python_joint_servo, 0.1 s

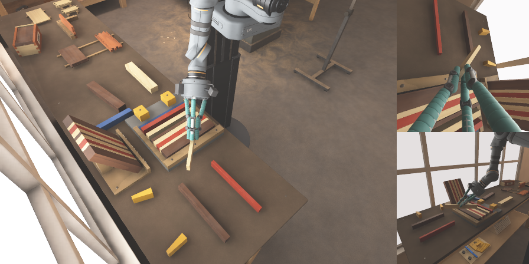R joints -1 87 56 118 -43 -48 112, 409 -437 121, 57 -42 -71, 56 -44 71, 15. Torso joints 928. Base. Camera 916 -710 863, -54 32 -78, 51 86 0
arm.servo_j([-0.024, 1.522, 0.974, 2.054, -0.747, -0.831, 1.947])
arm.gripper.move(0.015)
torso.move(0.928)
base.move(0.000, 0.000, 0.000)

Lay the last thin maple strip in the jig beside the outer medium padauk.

arm.servo_j([-0.072, 1.665, 0.956, 2.131, -0.590, -0.851, 1.872])
arm.gripper.move(0.010)
